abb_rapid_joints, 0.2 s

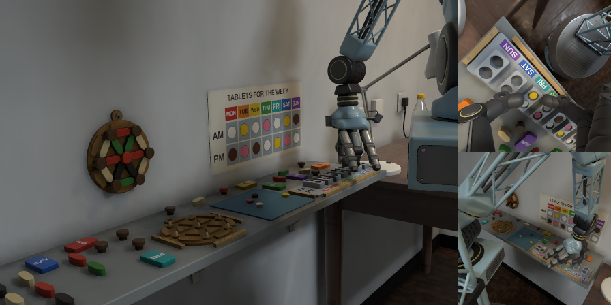R joints 82 38 31 125 -34 33 -141, 338 -400 29, -5 11 -99, -44 89 12, 29, tips 0 -30 158, 30 124 158, 0 23 160, -30 123 158. Torso joints 489. Camera 169 947 340, 37 -91 -19, -93 -37 -4
MoveAbsJ [82.0,38.4,31.1,124.9,-33.9,32.9,-141.3], vmax, fine, tool0;
g_MoveTo 28.9;
Set_thumb [0.0,-29.7,157.5];
Set_index [30.3,124.0,157.7];
Set_middle [0.0,22.5,159.9];
Set_ring [-30.3,123.0,158.1];
Set_torso [489.1];

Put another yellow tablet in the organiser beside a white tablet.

MoveAbsJ [82.5,37.5,31.9,125.1,-33.2,33.7,-141.7], vmax, fine, tool0;
g_MoveTo 26.7;
Set_thumb [0.0,-26.7,157.5];
Set_index [30.3,124.0,157.9];
Set_middle [0.0,22.5,159.7];
Set_ring [-30.3,124.0,157.2];
